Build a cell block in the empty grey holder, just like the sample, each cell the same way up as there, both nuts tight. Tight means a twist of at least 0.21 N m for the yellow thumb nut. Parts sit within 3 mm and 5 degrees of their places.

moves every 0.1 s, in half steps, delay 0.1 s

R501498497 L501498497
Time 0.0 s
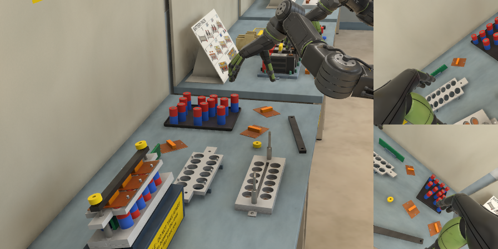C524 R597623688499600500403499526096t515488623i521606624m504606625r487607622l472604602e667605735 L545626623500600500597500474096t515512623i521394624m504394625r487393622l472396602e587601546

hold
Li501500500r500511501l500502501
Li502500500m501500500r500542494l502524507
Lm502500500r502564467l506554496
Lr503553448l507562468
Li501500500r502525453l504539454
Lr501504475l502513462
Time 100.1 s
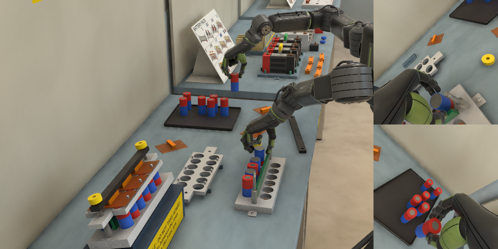C524 R540664743499600500401499515024t515526624i524565626m507565625r490543556l478542551e638617763 L550685620499600500593501463038t515479624i524427625m507427625r490459564l479461559e595606544

R503496491 L503466497502498499500r500500502
R505496475 L499450496504496499500e509466497
R506494448 L492446490510492492500t500504500i500496500m500496500e513468489
R506494416t503526491 L486452484520486485500e517482475
R507494393500502500500 L480460479529478480500t500504500
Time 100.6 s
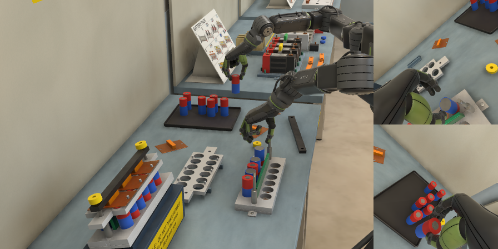C524 R541664735499600500401499515024t515526624i524565626m507565625r490543556l478542551e637617762 L549674619503600506595499468041t515481624i524425625m507425625r490460566l479461560e598600542

R507494380 L479466475533474479500
R508492377 L479470473536474475500
R510494377 L477470474536474475500
R511494379500502500500 L477472476536472475500
R510494377e401508455 L480472477536472475500
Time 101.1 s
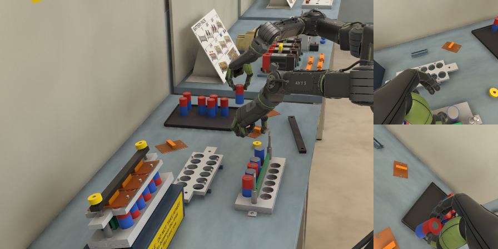C524 R542663703499600500401499516024t515526624i524565626m507565625r490543556l478542551e620620758 L543666614519590539598485488046t515484624i524423625m507423625r490459566l479461560e603603532

R510494377e400506445 L479472475536472475500
R510492377500502500500e398508433 L479472473536474475500
R510494377e397504416 L481474475536474475500
R508494377 L482474477536472475500e513528481
R508492377 L482472477536472475500e511522484
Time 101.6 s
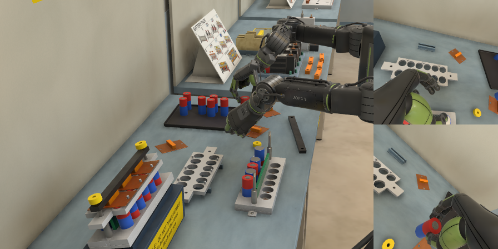C524 R544662670499600500402499518024t515526624i524565626m507565625r490543556l478542551e593622742 L537658609523566572593463504046t515484624i524423625m507423625r490459566l479461560e606610525

R508492377 L480468477537472477500
R511498379500502500500 L482480478536474475500
R511494379e443488378 L482474478536474475500
R510494377 L485474480536474475500
R509492379498502501500e469460380 L485474480536472475500e506514492
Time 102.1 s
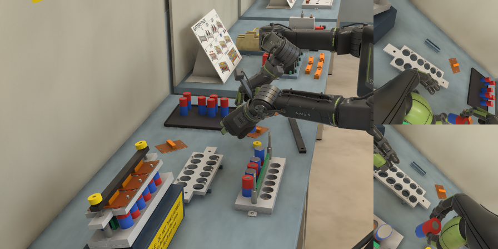C524 R546661637499600500402499519024t515526624i524565626m507565625r490543556l478542551e573620712 L531650604513533593580440510046t515484624i524423625m507423625r490459566l479461560e610617521

R509498387e480466389 L486474482534472476500e510516491
R507506405e489490403 L486474484532474477500e511518488
R508528434e496514430 L487482487527480480500e508514493
R503544465e497508472 L489482493521486487500e503508497
R501558489e499536485 L496490499510492492500e502508499
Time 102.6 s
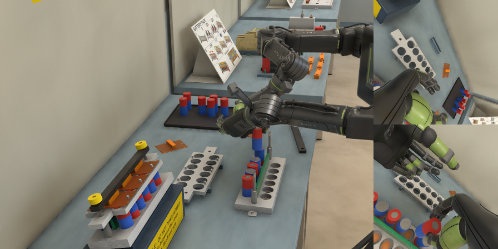C524 R548665611500600500402500520024t515526624i524565626m507565625r490543556l478542551e568616685 L526643599495503600564423506046t515484624i524423625m507423625r490459566l479461560e613620518

R501560502e500546494 L499494503503496497500e499504503
R503554503 L503498503e500502500
R503532501
R503518503
R501504502
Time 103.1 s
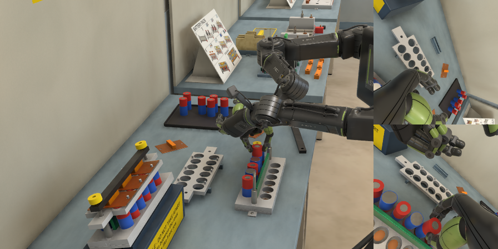C524 R548679610500600499402500520024t515526624i524565626m507565625r490543556l478542551e568625683 L526642599492500600561421505046t515484624i524423625m507423625r490459566l479461560e613621517

hold
hold
R503496503
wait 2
L502498506
L503498508
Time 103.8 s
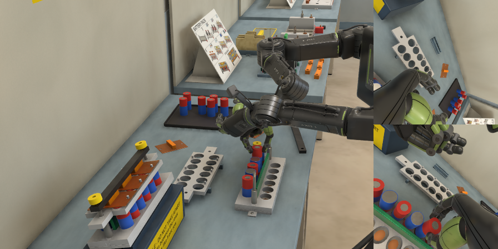C524 R548679611499600499402500520024t515526624i524565626m507565625r490543556l478542551e568625683 L526642599493500600562421505046t515484624i524423625m507423625r490459566l479461560e613621517

hold
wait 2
R501498502
R501502504
R504504505501502502500
R504506505
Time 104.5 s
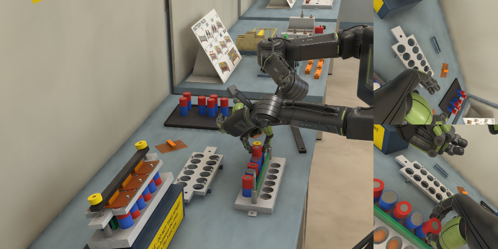C524 R547680611499600499402500520024t515526624i524565626m507565625r490543556l478542551e568626683 L526642599493500600562421505046t515484624i524423625m507423625r490459566l479461560e613621518

R503506503
R501508502
R501512502
R503514501
R503512501
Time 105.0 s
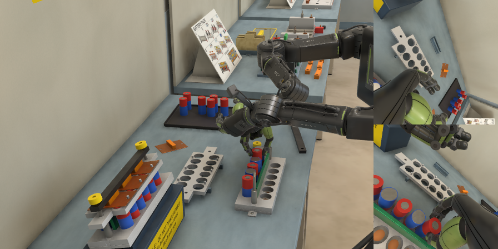C524 R548682611499600500402499521024t515526624i524565626m507565625r490543556l478542551e568627683 L526642599493500600562421505046t515484624i524423625m507423625r490459566l479461560e613621518

R501508502
hold
R503498503
R503498503
hold
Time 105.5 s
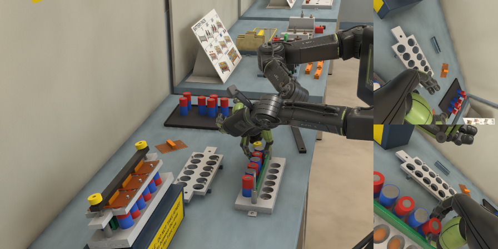C524 R548685611499600500402499521024t515526624i524565626m507565625r490543556l478542551e568629683 L526642599493500600562421505046t515484624i524423625m507423625r490459566l479461560e613621518

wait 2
R501498504
hold
R501498504t502526491
hold
R501498504
hold
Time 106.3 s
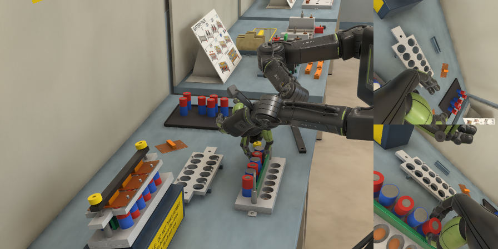C524 R548685611499600500402499521024t515527624i524565626m507565625r490543556l478542551e568629683 L526642599492500600562421505046t515484624i524423625m507423625r490459566l479461560e613621518

Rt501513496i499493498m500495498
Rt501500500i500500501m500499500
Rt500498500i500502500m500502500
Rt500496500i500504500m500504500
Rt500495500i500507499m500507500r500499502l500499501
Rt500495500i500507499r501497503l501498505
Rt500498500i500504499m500503500r500499505l500499503
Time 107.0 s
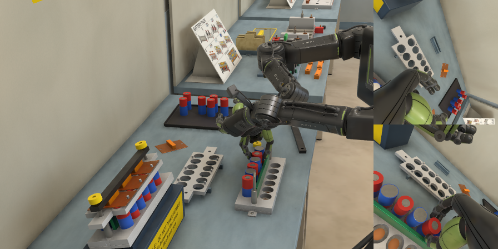C524 R548685611499600500402499521031t515523624i524568626m507568625r490543556l478542551e568629683 L526642599493500600562421505046t515484624i524423625m507423625r490459566l479461560e613621518

Ri500501500r500499503l501498506
Rt500501500r500500502
Rr500501504
Rr500501504l500500502
hold
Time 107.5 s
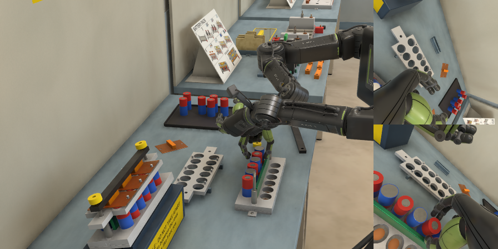C524 R548685611499600500402499521038t515520624i524573625m507573625r490541561l479539558e568629683 L526642599493500600562421505046t515484624i524423625m507423625r490459566l479461560e613621518

R503490501r500500502
R503476501r500499501
R496464514t500497500i500503500m500503500
R487454532r500499501
R475458559e501472561
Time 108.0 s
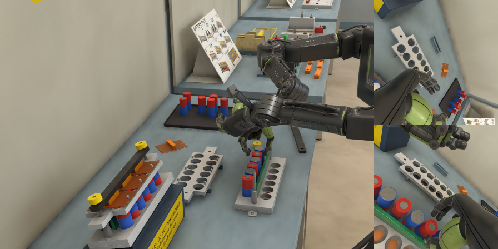C524 R547681612498600500402499521038t515520624i524574625m507573625r490541565l478539559e568627684 L526642599493500600562421505046t515484624i524423625m507423625r490459566l479461560e613621518

R462474590e508480588 L501498504
R454490610e517486608 L507498508
R448496618e526492611 L516498516
R449496620e533494607 L532498525
R449494620500498500500e542496602 L545496536
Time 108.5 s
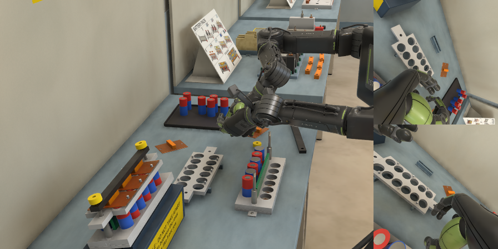C524 R536675636499600499402499521043t515518624i524576625m507576625r490540566l478539559e571622708 L527643601493501600561421505046t515484624i524423625m507423625r490459566l479461560e613620517

R449494620e545496591 L550500536
R447492619 L537492530
R448500618500498500500 L525502517
R446496617
R448496618e542498549
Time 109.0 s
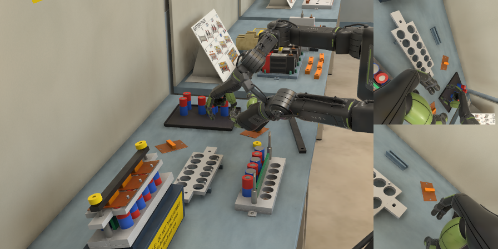C524 R522675668499600499402499519043t515518624i524576625m507576625r490540566l478539559e584621732 L537642609492500600562421505046t515484624i524423625m507423625r490459566l479461560e616616515

R448494618500500500500e537494541 L502498499
R448494616500498500500e532496532
R448496616e525500523
R448494618501498502500
R448494618
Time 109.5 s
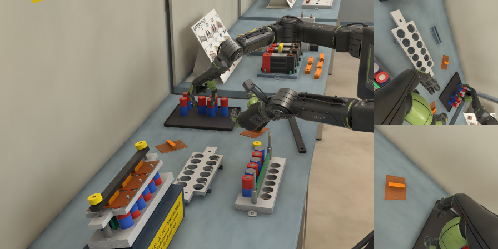C524 R508674697500600499402500518043t515518624i524576625m507576625r490540566l478539559e594620743 L537642609492500600562421505046t515484624i524423625m507423625r490459566l479461560e616616515

R450494616501498502500
R450494616
R454500604503498501500
R462510584
R475518557
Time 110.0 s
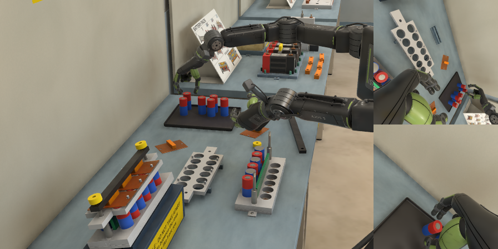C524 R493674732500600499401500516043t515518624i524576625m507576625r490540566l478539559e593622742 L537642609492500600562421505046t515484624i524423625m507423625r490459566l479461560e616616515

R488518527
R499514504
hold
R503498497
hold
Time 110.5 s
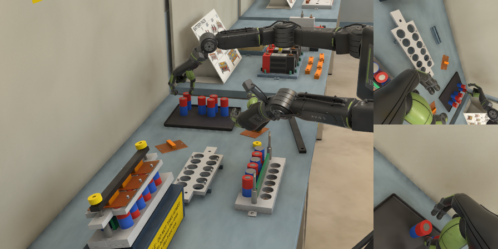C524 R489678740499600500401499516043t515518624i524576625m507576625r490540566l478539559e590625739 L537642609493500600562421505046t515484624i524423625m507423625r490459566l479461560e616616515

hold
hold
hold
R504494494e495494497 L503498495
R504494492e497494497
Re497496497
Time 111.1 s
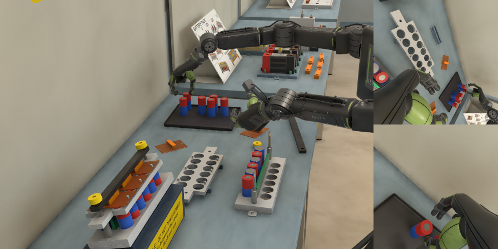C524 R489678740499600500401499516043t515518624i524576625m507576625r490540566l478539559e590624739 L537642609493500600562421505046t515484624i524423625m507423625r490459566l479461560e616616515

hold
hold
hold
R502504499
R503512497500498500500
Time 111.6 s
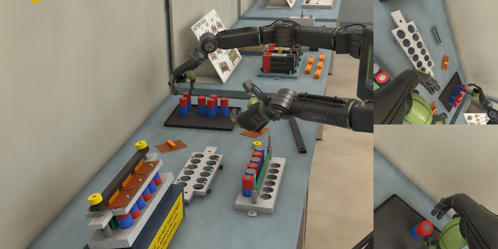C524 R489678739499600500401499516043t515518624i524576625m507576625r490540566l478539559e590624739 L537642608492500600562421505046t515484624i524423625m507423625r490459566l479461560e616616515

R503524495
R501532496t500506500i500494500m500494500
R501528497t500512500i500488500m500488500
R503516497t500512500i500488500m500488500
R503506497t500504500i500498500m500499500
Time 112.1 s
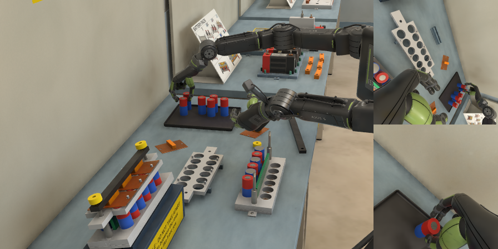C524 R489685739500600500401500515029t515525624i524568626m507568625r490540566l478539559e589627737 L537642608493500600562421505046t515484624i524423625m507423625r490459566l479461560e616616515

Rt501507498i499498499m499498498r500500499
Rt502519494i498493497m499493496r500500497l501500498
Rt503529489i498485495m499486494
Rr500500497l501501497
R504494499t503528489i498484495m500485494r500500497
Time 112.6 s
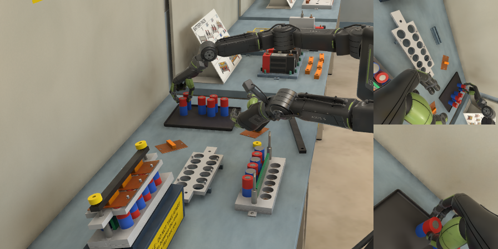C524 R489686739499600500401499515024t515528623i524567625m506567624r490540563l479539557e589627737 L537642608493500600562421505046t515484624i524423625m507423625r490459566l479461560e616616515

R504480499l501501498
R502462499r500500497l500500498
R502430499l500500498
R505408496498500501500
R511404482492502496500r500501497l500501498
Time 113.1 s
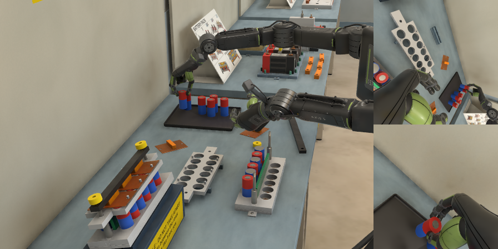C524 R489679739499600500401499515024t515529623i524567625m507567624r490540560l479540554e590624738 L537642608493500600561421505046t515484624i524423625m507423625r490459566l479461560e616616515

R519416462485504492500
R531438435473508488500e503472501
R543460412463514485500r500501498l500501498
R549470400458516480500
R550474395455516479500
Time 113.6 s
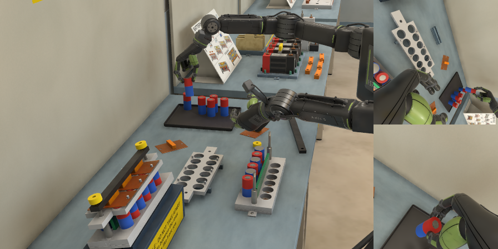C524 R496660723508597477403513521024t515529623i524567625m507567624r490542557l478542551e592617741 L537642608493500600562421505046t515484624i524423625m507423625r490459566l479461560e616617515

R551478393453516480500r499501499
R552480390453516480500
R554478389453516478500e509502508
R553478392453518478500
R552478390453518478500
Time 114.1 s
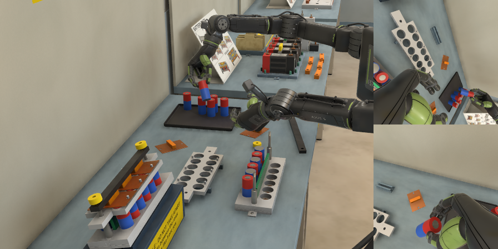C524 R510653693518576438412540524024t515529623i524567625m507567624r490542556l478542551e595618743 L537642608493500600562421505046t515484624i524423625m507423625r490459566l479461560e616617515

R554482389453516478500
R554480389453516480500
R553480388453518480500
R555480387453518480500e503508503
R556482389453516480500
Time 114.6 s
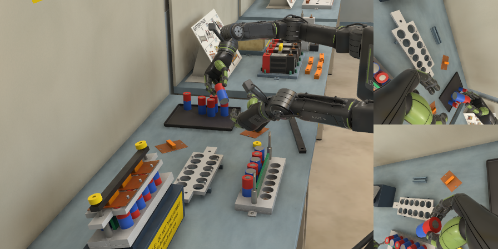C524 R524647662517539410425565514024t515529623i524567625m507567624r490542556l478542551e598622746 L537642608493500600562421505046t515484624i524423625m507423625r490459566l479461560e616616515

R553482392453516480500
R550484397456516481500
R539488422466512486500
R527492449478508490500
R513494475
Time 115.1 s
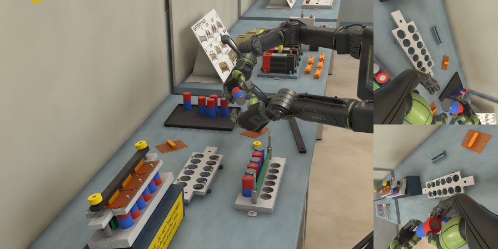C524 R535643638509505400436577498024t515529623i524567625m507567624r490542556l478542551e597625745 L537642608493500600562421505046t515484624i524423625m507423625r490459566l479461560e616617515

hold
hold
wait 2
R502498499498500501500
R503498501
hold
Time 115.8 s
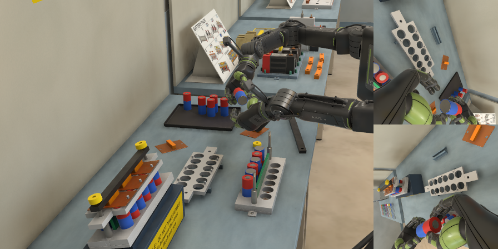C524 R536642635507500400438578495024t515529623i524567625m507567624r490542556l478542551e596625744 L537642608493500600562421505046t515484624i524423625m507423625r490459566l479461560e616617515

hold
hold
L504498505
L504498513503498501500
L504496526
L503496535
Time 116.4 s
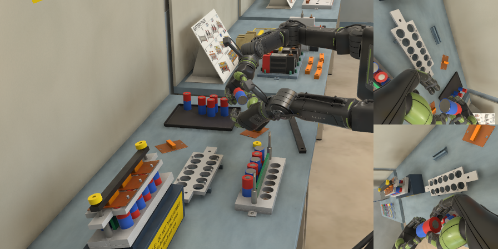C524 R536642635507500400438578495024t515529623i524567625m507567624r490542556l478542551e596625744 L537642610492500600562421505046t515484624i524423625m507423625r490459566l479461560e615616516

L502496539500498500500
L502498537500496500500t500493500i500506500m500506500
L501498527t500487500i500512500m500512500
L501498516i500512500m500512500
Lt500495500i500505500m500505500
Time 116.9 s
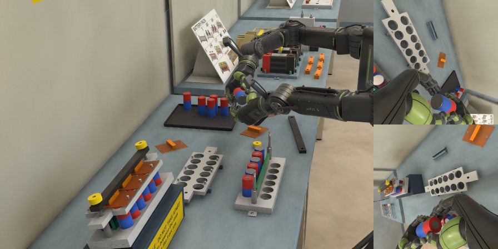C524 R536642635507499400438578495024t515529623i524567625m507567624r490542556l478542551e596625744 L537642618490499600562422505040t515481624i524426625m507426625r490459566l479461560e611612520

Lt501492498i499502499m499502499r500500499l500500499
Rt502528489i498483495m499485495r500501500 Lt502480493i499507497m499507496r500500497l500500497
Lt503469488i498514495m499513494
Lt503471489m500514494r500500497l501500497
Rt502521493i498488496m500489496 Lt503471489i498516495m500515494r500500497l501499498
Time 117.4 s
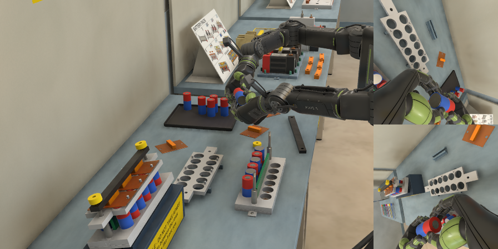C524 R536642635507500400438578495024t515529623i525567625m506567625r490543556l478542551e596625744 L536642620490499600562422505024t515472624i524433625m506432625r490460563l479461557e610611521

Rt501507498i499496499m500496499 Ll501499498
Rt500499500i500501500m500501500 L504498499r500500497l500500498
Rt500497500i500503500m500503500 Li497515496l500500498
Rt501496500i500505500m500505500 Lr500499497l500500498
Rt501490500i499509500m500509500r500498503l500498504
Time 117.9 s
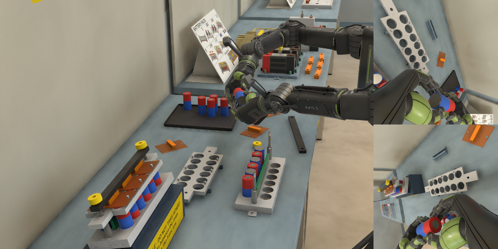C524 R536642635507500400438578495028t514526624i525569625m506569625r490543556l478542551e596625744 L537642620490499600562421505023t515472624i524434625m507433624r490460559l479460554e610611521

Rt501492501i499506500m500509500r500496505l500499503 Li498515495r500499498l500499498
Rm500505500r500499505l501498506
Rm500499500r500499503 Lr499499498
Rr500500502l500500503
Rr500500502l500500502
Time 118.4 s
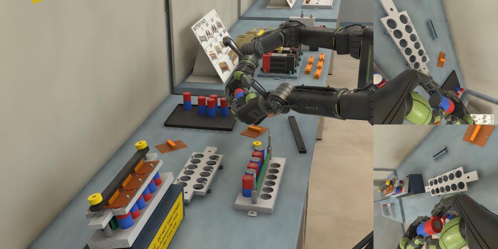C524 R536642635507499400438578495045t515518624i524576625m506579625r490541561l478540555e596625744 L537642620490499599562421506023t514472624i524434625m506433624r490459557l478459552e610611521

Rr500500502l500500502
R503498501r500500502
R502498512r500500502 L503496495
R499498530502500499500r500500502l501500501 L503498491
R493500557507498502500r500500502 L507498483499502503500
R486504580513496506500 L510498478493506504500
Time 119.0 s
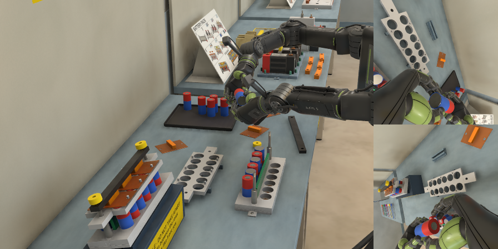C524 R536642637507500400438578495044t515517625i524576625m506576625r490540564l478540559e598626746 L537642619490499600562422506023t514472624i524434625m506433624r490458556l478459552e611612520

R475510597523490511500e525488519 L513500483483512512500
R466516606535486516500 L518502490474520517500
R457518611542484518500 L520504498467524521500e497480505
R454522610544484519500 L521504499463526523500t505472489m499514495r500499500l500499499e495468510
R454520610547484520500 L523504501461526523500
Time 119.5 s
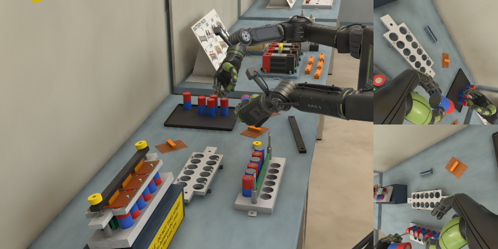C524 R528647665515526404430571508044t515517625i524576625m506576625r490540566l479540560e604623750 L540644615502517598572431510023t514472624i524434625m506433624r490458556l478459551e612610519

R454522610547482522500 L526504502461526523500
R456522609547482522500 L526504502462528525500
R456522609549484520500 L526504502462528525500
R455524607549484520500 L526504502461526523500
R455524607547484522500 L527504504461526523500
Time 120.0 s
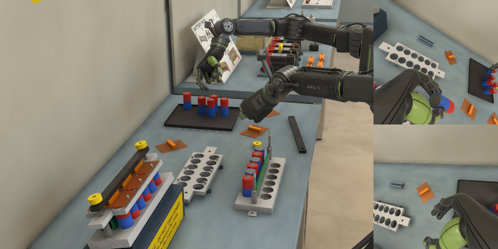C524 R515655697520565427416550522044t515517625i524576625m506576625r490540566l479540560e601621748 L547647616518553583588453511023t515472624i524434625m506433625r490457556l478458551e611601522

R455524607547484522500 L527504504461528523500
R455524607549484522500e480492485 L527506504461528523500e494460527
R455526607549484522500e480492485 L527508504462526525500
R457526607547484522500 L528510503462526525500
R459528604547482522500 L529514505461526523500t503473490
